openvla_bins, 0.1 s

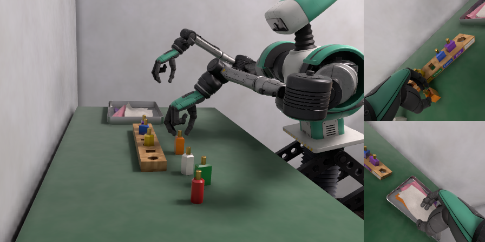R -76 -181 1535, -4 97 24, -96 3 -29, 32, tips 15 23 124, 23 70 125, 7 70 125, -10 40 66, -21 39 60. L -4 31 1095, -6 97 24, 100 5 7, 24, tips 15 -27 124, 24 -67 126, 6 -67 125, -10 -40 66, -22 -39 60. Base. Camera 370, 5 -97 -24

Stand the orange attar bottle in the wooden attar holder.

128 128 128 128 128 128 86 128 128 128 128 128 128 128 128 128 128 128 128 128 128 128 128 128 128 128 128 128 62 128 127 129 128 129 128 128 129 128 128 128 128 128 128 128 128 128 128
